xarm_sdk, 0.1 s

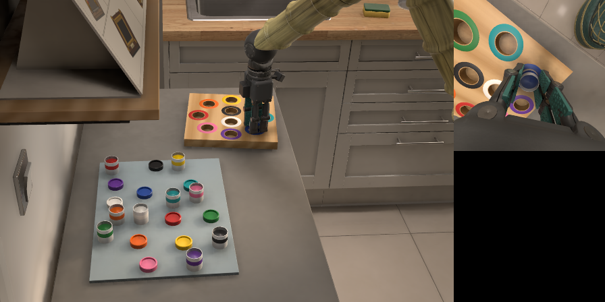R 497 -667 908, 0 0 -100, 0 100 0, 31. Camera 1083 715 1833, -28 -78 -56, -95 32 3
arm.set_servo_cartesian([496.8, -666.5, 908.4, -179.8, -0.2, -179.9])
arm.set_gripper_position(237)

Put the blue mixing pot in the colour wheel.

arm.set_servo_cartesian([497.7, -666.2, 908.4, -179.8, -0.2, -180.0])
arm.set_gripper_position(383)
